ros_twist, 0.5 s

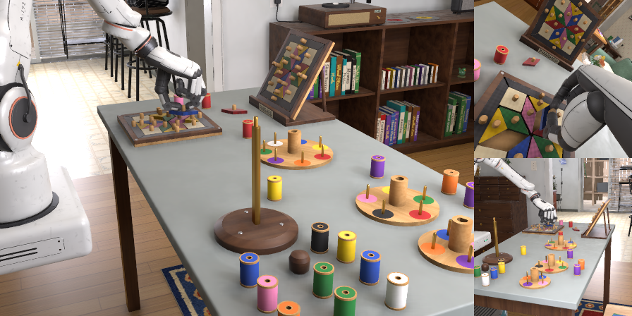R 531 373 809, 5 -2 -100, 97 -23 6, 0, tips 24 51 154, 26 79 157, 9 64 89, -14 60 80, -31 59 73. Base. Camera 75 -1003 1246, 38 85 -37, 91 -41 -1

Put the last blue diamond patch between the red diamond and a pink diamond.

twist: {linear: {x: -0.004, y: 0.003, z: -0.020}, angular: {x: 0.00, y: 0.00, z: 0.01}}
gripper: {position: 0.000}
thumb: {thumb_x: 0.000, thumb_y: 0.000, thumb_z: 0.000}
index: {index_x: 0.000, index_y: 0.000, index_z: 0.000}
middle: {middle_x: 0.000, middle_y: 0.000, middle_z: 0.000}
ring: {ring_x: 0.000, ring_y: 0.000, ring_z: 0.000}
little: {little_x: 0.000, little_y: 0.000, little_z: 0.000}
cmd_vel: {linear: {x: 0.000, y: 0.000}, angular: {z: 0.000}}
